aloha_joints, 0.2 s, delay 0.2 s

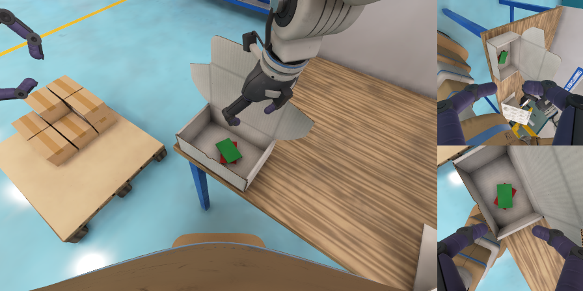R joints 130 9 -106 113 -63 18 -98, 361 -68 225, 21 10 -97, 41 -91 0, 59, tips 0 -38 137, 0 38 138. L joints 133 78 -100 115 -67 40 -77, 367 296 330, 27 -67 -69, 62 -43 66, 32, tips 0 25 130, 0 -24 130. Torso joints 480. Base. Head 0 57. Camera 92 3 535, 54 0 -84, 0 -100 0
[2.328, 1.364, -1.748, 2.001, -1.162, 0.692, -1.338, 0.26, 0.000, 0.025, 0.130, 0.000, -0.024, 0.130, 2.274, 0.151, -1.848, 1.971, -1.104, 0.316, -1.706, 0.47, 0.000, -0.038, 0.137, 0.000, 0.038, 0.138, 0.480, 0.000, 0.000, 0.000, 0.001, 1.002]

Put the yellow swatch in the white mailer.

[2.326, 1.365, -1.750, 2.001, -1.161, 0.689, -1.339, 0.26, 0.000, 0.025, 0.130, 0.000, -0.024, 0.130, 2.452, 0.343, -1.827, 2.019, -1.180, 0.493, -1.781, 0.46, 0.000, -0.038, 0.137, 0.000, 0.038, 0.139, 0.481, 0.000, 0.000, 0.000, 0.002, 1.001]
